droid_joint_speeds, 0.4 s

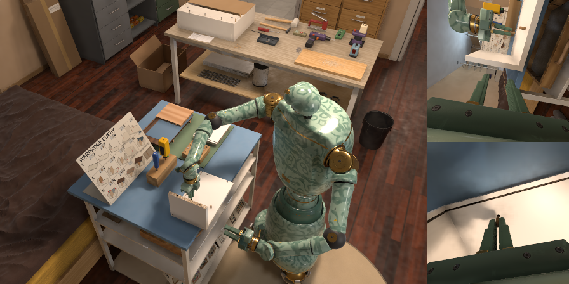R joints 90 26 -94 66 -124 93 74, 606 -192 56, 1 -1 -100, -87 -49 0, 6. L joints 55 40 -81 79 15 38 108, 574 86 73, 49 -87 3, 5 -1 -100, 34. Torso joints 270. Base. Camera 1145 877 1562, -39 -61 -69, -85 53 0

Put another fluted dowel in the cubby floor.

[-0.05, -0.01, 0.00, -0.04, 0.00, -0.05, 0.00, 1.00, 0.00, 0.00, 0.00, 0.00, 0.00, 0.00, 0.00, 0.69, 0.000, 0.000, 0.000, 0.000]
